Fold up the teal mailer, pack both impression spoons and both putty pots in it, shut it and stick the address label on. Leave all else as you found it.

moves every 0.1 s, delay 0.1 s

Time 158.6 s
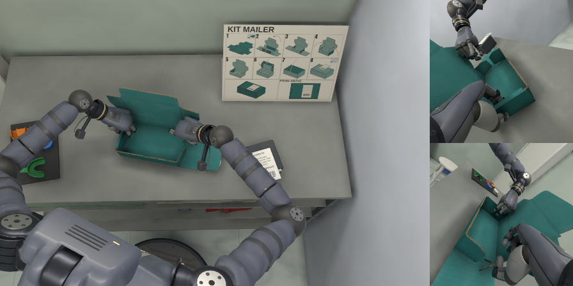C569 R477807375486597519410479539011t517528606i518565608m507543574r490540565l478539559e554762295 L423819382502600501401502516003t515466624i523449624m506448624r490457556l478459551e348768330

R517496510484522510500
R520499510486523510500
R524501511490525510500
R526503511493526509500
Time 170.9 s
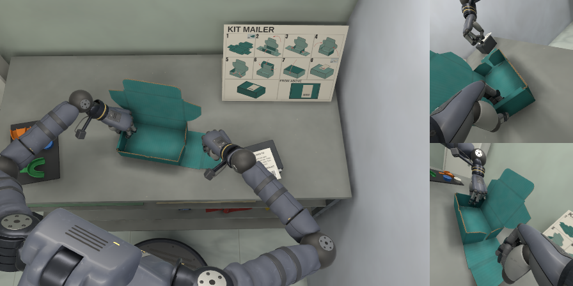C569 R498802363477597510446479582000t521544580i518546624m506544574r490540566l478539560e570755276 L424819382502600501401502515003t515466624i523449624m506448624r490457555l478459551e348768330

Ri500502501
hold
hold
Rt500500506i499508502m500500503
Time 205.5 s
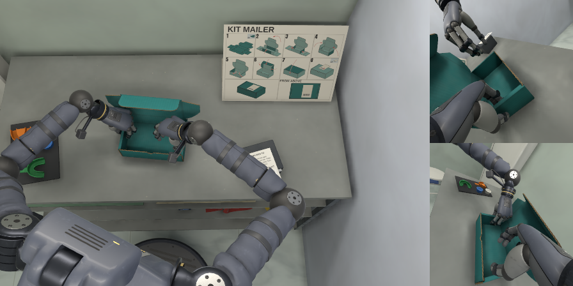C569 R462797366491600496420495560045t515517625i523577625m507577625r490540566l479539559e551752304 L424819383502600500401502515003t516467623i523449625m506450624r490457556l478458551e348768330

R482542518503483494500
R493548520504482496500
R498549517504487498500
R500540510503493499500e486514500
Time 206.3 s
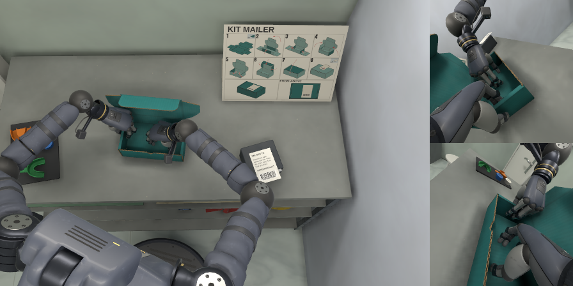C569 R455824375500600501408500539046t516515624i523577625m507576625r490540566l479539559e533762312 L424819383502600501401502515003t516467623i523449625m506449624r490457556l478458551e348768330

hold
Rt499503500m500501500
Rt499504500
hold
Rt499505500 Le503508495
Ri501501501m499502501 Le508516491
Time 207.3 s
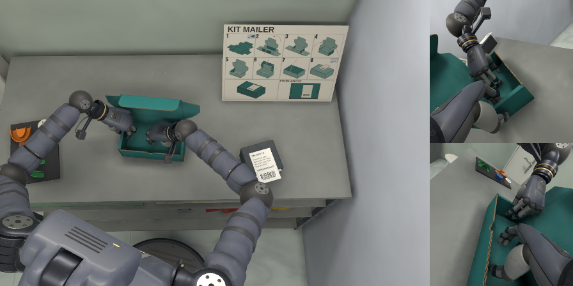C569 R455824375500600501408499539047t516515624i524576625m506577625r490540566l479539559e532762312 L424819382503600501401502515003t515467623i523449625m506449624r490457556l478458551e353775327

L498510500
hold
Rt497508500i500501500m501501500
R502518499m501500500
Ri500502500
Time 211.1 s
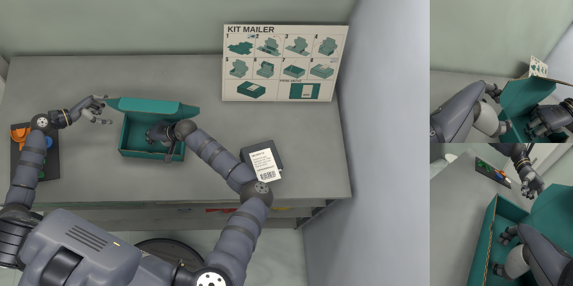C569 R455824375500600501408500539043t514519624i524577625m507577625r490540566l479539559e532762312 L413801392590541486480509402046t515483624i524422625m506423625r490460566l478461560e352792298

L513502484499495500500
Ri499501501m500501500 L518501486500493500500i500505500
R504518498t502503500i499502501 L522501488500491500500
L526501491500491500500i500505500
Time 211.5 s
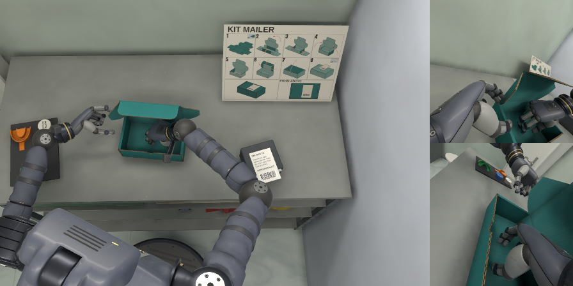C569 R455824375501600501408500539043t514518625i524575625m507576625r490540566l479539559e532762312 L416802384591541494490509401046t515483624i523421625m506423625r490460566l478461560e350794287

Ri500503500 L527501496500490500500i501505500
L527502500500490500500i501505500
Rt503502500i500503500 L524502504500491499500
Rt503501500 L520502508499492499500i501500500
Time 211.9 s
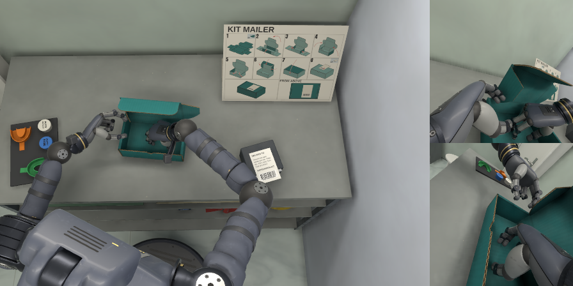C569 R455824375500600501408500539043t514519624i524576625m507577625r490540566l479539559e532762312 L427801381591541509505510401043t515483624i524426625m506423625r490460566l478461560e356797280

L514502509499493500500i500498500
Rt503500500 L509502507500495501500i500497501
Rt504500501 L501501494i500496501
R503516498i499503501m499499500 L493500481
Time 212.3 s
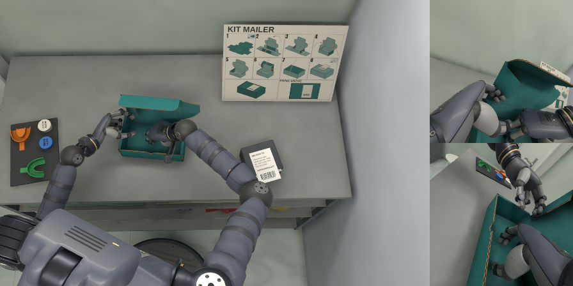C569 R455824375500600501408499538043t514519624i524576625m507577625r490540566l479539559e532762312 L432801383590540518516509402043t515483624i524426625m506423625r490460566l478461560e367801277

R503506497t504500501 L480497477499502503500i500497500
R504493496t504499501 L472494480499506506500
R502475494499503501500 L478491485500511511500
R500458491499506501500t499498500i501499500m501500500 L489489487500516515500
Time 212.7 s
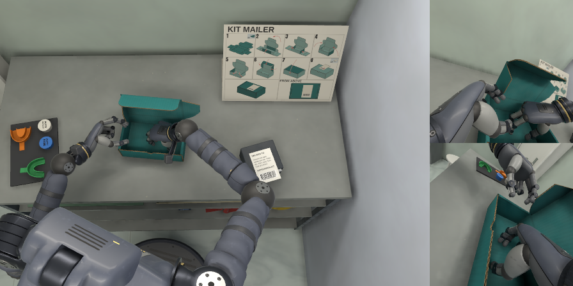C569 R456823374500600500408500539044t517518625i523579626m506576625r490540566l479539559e534762312 L425800374588545515512509401045t515483624i524423626m506423625r490460566l478461560e358798270

R502456485497512502500t498499499i501498499 L499489489500518518500i500501500
R506460483495518504500e524484493 L503490491500518519500
R519468486495516506500t498500500e529487486 L504490492500518518500
R533474492497510507500 L505490493500518518500
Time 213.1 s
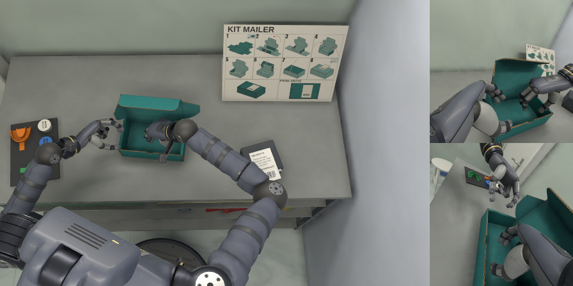C569 R457806368496600497416499554045t516517624i524577625m507576625r490540566l479539559e543755310 L422796369575565495485509402045t515483624i524423626m506423625r490460566l478461560e343790281

R543482498498504509500 L505491493500518519500
R547489503498500510500 L506492492501518519500
R549495508495499511500 L512498496505519516500
R549498512492499513500 L519506501509520513500
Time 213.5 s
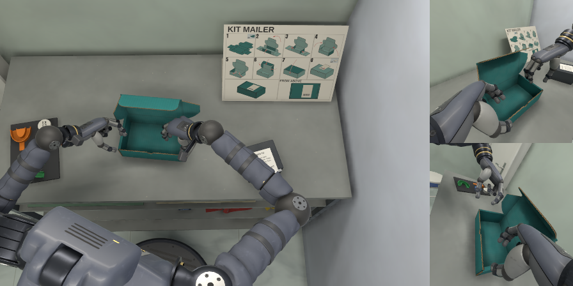C569 R473797367484598494421491561045t515517624i524577625m507576625r490540566l479539559e556753299 L424793365551583478458502409044t515483624i524423626m506423625r490460566l478461560e337781298

R549501514489499515500 L523510503511520512500
R546502514488500515500 L524510503511519512500
R530502509492500510500 L523511503511520512500
L522512503512520511500
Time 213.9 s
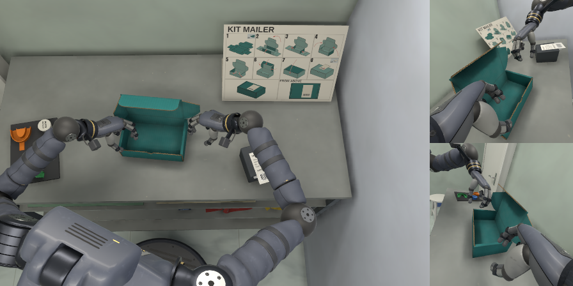C569 R493796372464591480424483563045t515517625i524577625m507576625r490540566l479539559e559756295 L432796366527594480433503426044t515483624i524423626m506423625r490460566l478461560e343780312

L520515505512521510500
L517517507511521509500
R500500500 L513523511510522507500
L509530515508523505500
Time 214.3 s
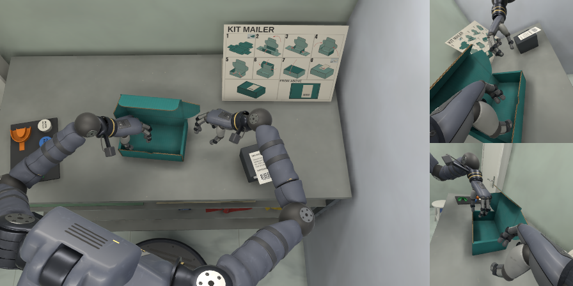C569 R496796372461589478424482563045t515517625i524577625m507576625r490540566l479539559e558756295 L440803368506599491413501451044t515483624i524423626m506423625r490460566l478461560e352780321

L505538515506518502500
L502542513504511501500
L500536507502505500500
L500526503
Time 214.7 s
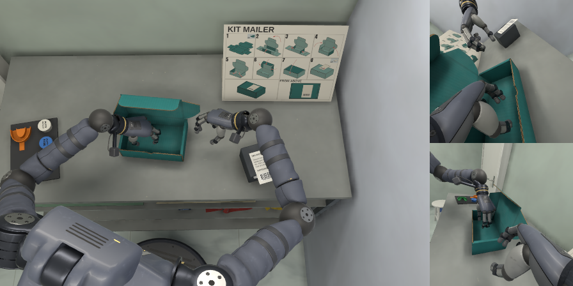C569 R496796372461589478424483563045t515517625i524577625m507576625r490540566l479539559e558756295 L442819375500600499403500476044t515483624i524423626m506423625r490460566l478461560e356781324

L500519500
L500516500
L499517499t499499500
Lt499498500i500498500
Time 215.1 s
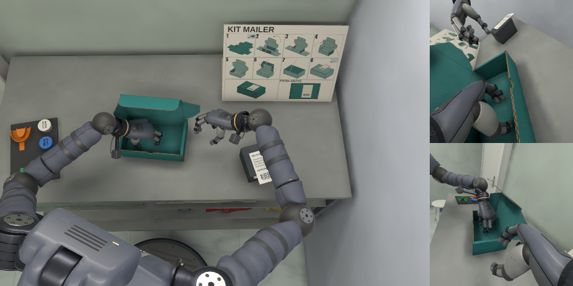C569 R496796372461589478424482563045t515517625i524577625m507576625r490540566l479539559e558756295 L443824376501600501403501477046t515485624i524425626m506423625r490460566l478461560e358782323

Lt499497500
hold
Lt499496500i500497500
Lt499495500
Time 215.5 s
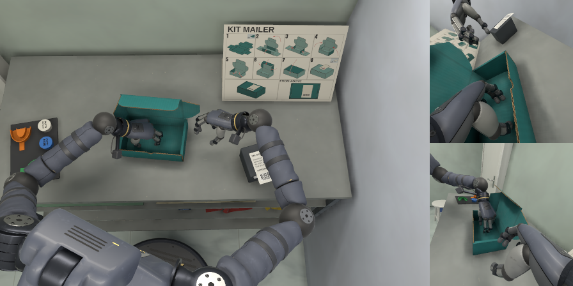C569 R496796372461589478424482563045t515517625i524577625m507576625r490540566l479539559e558756295 L443824376500600501403500477046t515486624i524425625m506423625r490460566l478461560e358782323

Li500496500
R501501504 Lt499497501i500498501
Lt500493500i500502500m500503500r500500499l501500499
Lt500488499i500505500m500505499r500500497l501500497
Lt501484498i499506500m500506499
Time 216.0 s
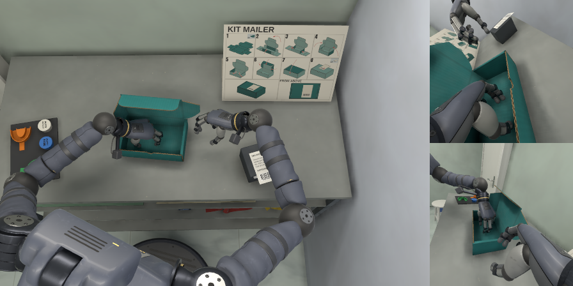C569 R496796372461589478424482563045t515517625i524577625m507576625r490540566l479539559e558756295 L443824376500600501403500477046t515485624i524425625m506423625r490460566l479461559e358782323

R500502503 Lt501486498i499505499r500500497l501500497
R503502506498504503500 Lt500490499i500503500m500500501r500500497
R508502513494511509500 Lt500492500i500502500m500498501l500500498
R513501517490516514500 Lt500494500m500497500r500500497l500500498
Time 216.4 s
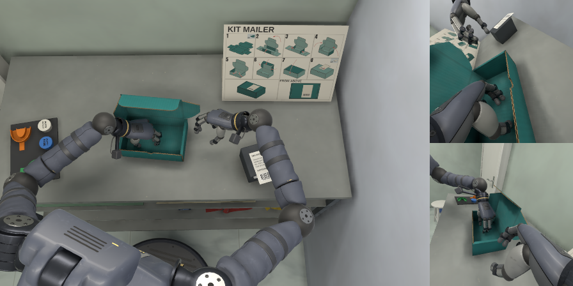C569 R496796372459589478426482564045t515517625i524577625m507576625r490540566l479539559e558757295 L442824376500600501403500477042t515484624i523425625m506429624r491460562l479461556e358782323

R513502518489517516500 Lt500495500i500500501m500497500r499499498l500499499
R513502519490517516500e499506496 Lt500496500i500499500r499499500l500499500
R512502518490518515500e499507496 Ll500500501
R512502518490518515500e498509494 Lt500496500m500499500r500500502l500500502
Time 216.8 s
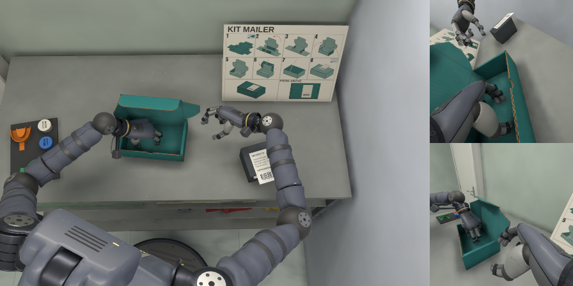C569 R500795379436573479448478583045t515517625i524577625m507576625r490540566l479539559e557760294 L443824376500600501403500477044t515485624i523426625m506425625r490459560l479460554e358782323

R511503517490518515500 Lt500495500r500500502
R509504518489518515500 Lt500493500i500500501m500501500r500500501
R505506518489517516500 Lt500492500i500501501r500500499l500500499
R494511516491515513500 Lr500499498
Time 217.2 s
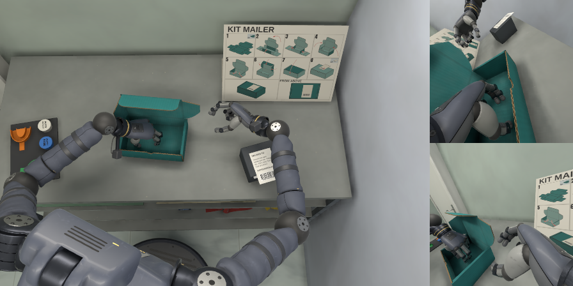C569 R504795386417554489477484596045t515517625i524577625m507576625r490540566l479539559e556764291 L443824376500600501403500477044t515485624i524426625m506425625r490459562l478460556e358782323

R478518513494510509500 Lt500492500r500499498l501500498
R468519509497506505500 Lt500494500i500499500m500499500l501500499
R464514505 Ll501500500
R471508496500501500500 Lt500495500i500498500r500501501l500500501
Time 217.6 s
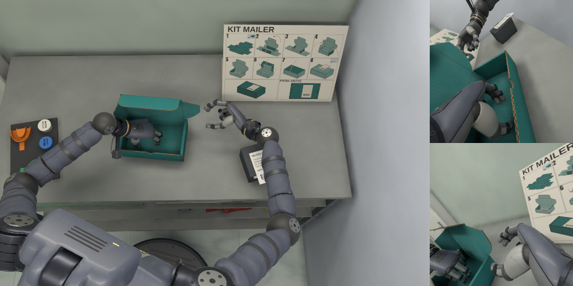C569 R496800391409540499495491599045t515517625i524577625m507576625r490540566l479539559e551771291 L443824376500600501403500477044t515485624i523426625m506426625r490458560l479460554e358782323

R483503482500502500500e514502481 Li500499500r500501502l500500502
R492503474500504499500 Lt500493500i500500501m500501500
R492501477500504500500i500499500 Lt500492500i500501500r500499499l501500500
R487502483499504500500 Ll500500498
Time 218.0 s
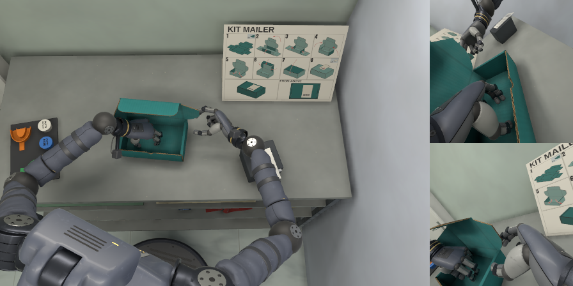C569 R488802384409541503499491600046t515517625i524580625m507576625r490540566l479539559e554772284 L443824376500600501403500477044t516485624i524426625m506425625r490459562l478460556e358782323

R481502487499506500500i500495500 Lt500492500r500499498
R478501490500508500500i500494500 Lt500493500m500499500l500500499
R475501494500509500500 Lt500494500i500500501
R472500499500509501500i500494500 Li500499501r500501501l501500501
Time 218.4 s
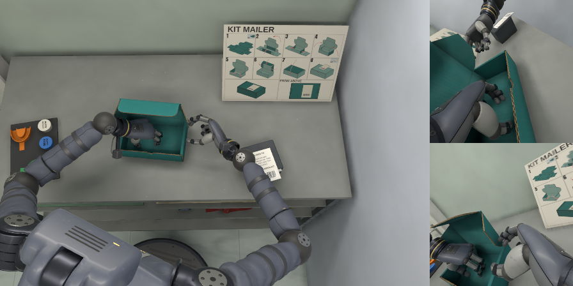C569 R482802378410541512509491599046t515517625i523580625m507577625r490540566l479539559e559770279 L443824376499600501403500477044t516485624i524426624m506426625r490458560l478460554e358782323

R473500503500510501500e504462535 Li500499501
R477501507500510500500i501497500e496467536
R482503510499509499500
R485503511499508499500i501501500
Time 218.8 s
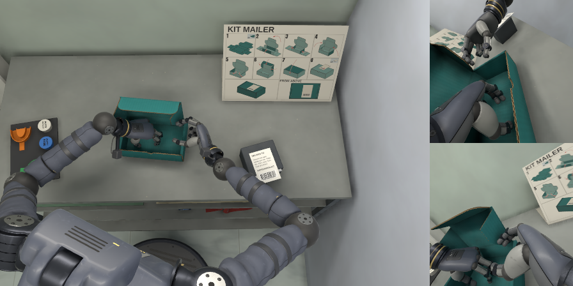C569 R471801378412540526524491597043t515517625i523573625m507577625r490540566l479539559e561757291 L443824376500600501403500477044t515485624i524426625m506425625r490459561l479460555e358782323

R490503511500506499500i500502500 Lt500495500r500500501l500500501
R495501503500503499500i500504500
R500500487
R511497477499498499500i500504500 L498511499r500500501
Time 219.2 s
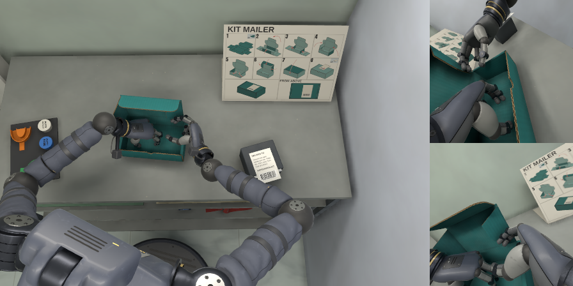C569 R467801380415540533533491594043t515517625i524574625m507577625r490540566l479539559e557754297 L443824376500600501403500477044t516485624i524426625m506425625r490459561l479460556e358782323

R527495476500494497500 L498499499499501500500l500500501
R534493482500489494500 L498484498499500500500t500496500i500499500
R531491490500482490500 L498467495500498500500t499501500i500499500m500498501r500501503l500501503
R524490496500477487500 L495459490501492500500
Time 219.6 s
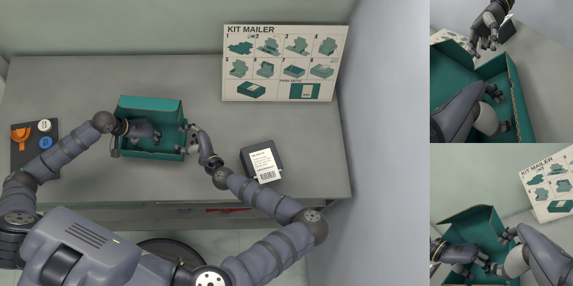C569 R476800370414545527525490596045t515517625i524577625m507577625r490540566l479539559e567749287 L442822376500600499403500477041t516481624i524425625m506425625r490459562l478460557e357781323

R521492499500475485500i500499500 L491461486501484500500i500499500
R519494501500476485500 L489466485500479500500r500500501
R517494502500477485500 L488471485499478500500
R514494502501477485500 L490478488499481500500
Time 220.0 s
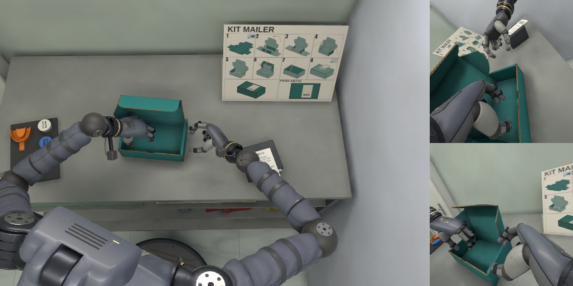C569 R486797368421562498488488599045t515517625i524577625m507577625r490540566l479539559e570749282 L439805370500600501409500458044t515483624i523424625m506423625r490460565l478461559e351779322

R512495501503477484500 L495489493500490500500
R510497500505479483500
R508499500507480482500
R506501499509481481500e496483515
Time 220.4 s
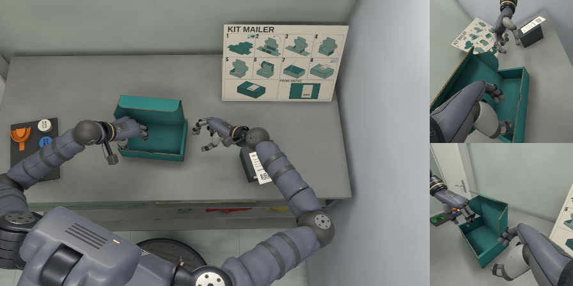C569 R492795368439577479458491590045t515517625i524577625m507577625r490540566l479539559e568745288 L436799367500600500418500443044t515483624i524423625m506423625r490460565l478461559e349778320

R503502498510483481500
R502502498511484481500
R501503498512484481500 L500500500
R501503499510487485500
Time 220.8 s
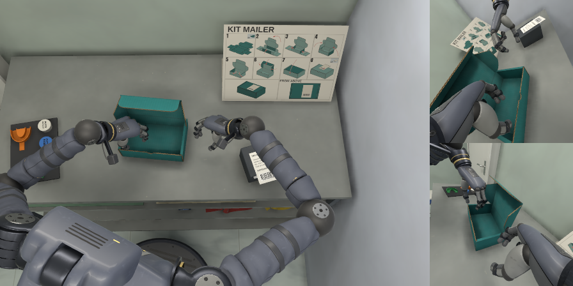C569 R495796367473594480431496572045t515517625i524577625m507577625r490540566l479539559e566739294 L436799367500600500418500443044t515483624i524423625m506423625r490460565l478461559e349779320

R500502499505493492500
hold
hold
hold
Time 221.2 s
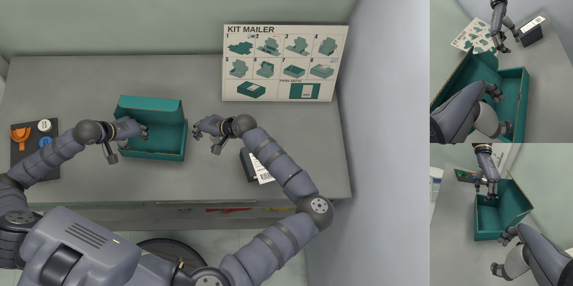C569 R496797367489598486422500563045t515517625i524577625m507577625r490540566l479539559e565736296 L436799367500600500418500443044t515483624i524423625m506423625r490460565l478461559e349779321

hold
R500500499 L500500499
R499500497 L500500498
R499500497 L500499498
hold
